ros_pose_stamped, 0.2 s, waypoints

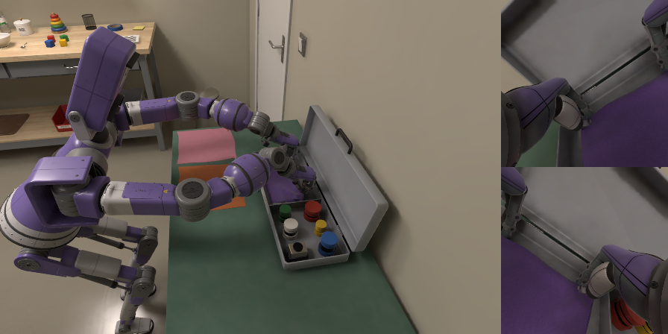R 790 -88 830, 16 0 -99, 99 0 16, 0, tips 16 39 123, 23 47 125, 7 46 125, -10 43 56. L 790 94 830, 16 0 -99, -99 0 -16, 0, tips 16 -39 124, 24 -50 126, 6 -50 124, -10 -43 56. Base. Camera 456 -856 1613, 13 76 -64, 99 -17 0
right_pose: {position: {x: 0.7895, y: -0.0879, z: 0.8303}, orientation: {x: 0.703, y: 0.706, z: 0.057, w: 0.056}}
right_gripper: {position: 0.0000}
right_thumb: {thumb_x: 0.0158, thumb_y: 0.0388, thumb_z: 0.1234}
right_index: {index_x: 0.0233, index_y: 0.0466, index_z: 0.1245}
right_middle: {middle_x: 0.0067, middle_y: 0.0463, middle_z: 0.1247}
right_ring: {ring_x: -0.0100, ring_y: 0.0431, ring_z: 0.0556}
left_pose: {position: {x: 0.7898, y: 0.0945, z: 0.8297}, orientation: {x: -0.705, y: 0.705, z: -0.055, w: 0.058}}
left_gripper: {position: 0.0000}
left_thumb: {thumb_x: 0.0157, thumb_y: -0.0387, thumb_z: 0.1238}
left_index: {index_x: 0.0235, index_y: -0.0504, index_z: 0.1256}
left_middle: {middle_x: 0.0060, middle_y: -0.0504, middle_z: 0.1243}
left_ring: {ring_x: -0.0100, ring_y: -0.0431, ring_z: 0.0558}
base: {forward: 0.0000, left: 0.0000, turn_left: 0.000}

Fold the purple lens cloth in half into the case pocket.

right_pose: {position: {x: 0.7895, y: -0.0880, z: 0.8303}, orientation: {x: 0.703, y: 0.706, z: 0.057, w: 0.056}}
right_thumb: {thumb_x: 0.0158, thumb_y: 0.0443, thumb_z: 0.1213}
right_index: {index_x: 0.0233, index_y: 0.0466, index_z: 0.1240}
right_middle: {middle_x: 0.0063, middle_y: 0.0458, middle_z: 0.1231}
right_ring: {ring_x: -0.0100, ring_y: 0.0426, ring_z: 0.0571}
left_pose: {position: {x: 0.7898, y: 0.0946, z: 0.8298}, orientation: {x: -0.705, y: 0.705, z: -0.055, w: 0.058}}
left_thumb: {thumb_x: 0.0160, thumb_y: -0.0454, thumb_z: 0.1212}
left_index: {index_x: 0.0227, index_y: -0.0475, index_z: 0.1240}
left_middle: {middle_x: 0.0059, middle_y: -0.0495, middle_z: 0.1229}
left_ring: {ring_x: -0.0100, ring_y: -0.0427, ring_z: 0.0573}
base: {forward: 0.0001, left: -0.0001, turn_left: 0.000}
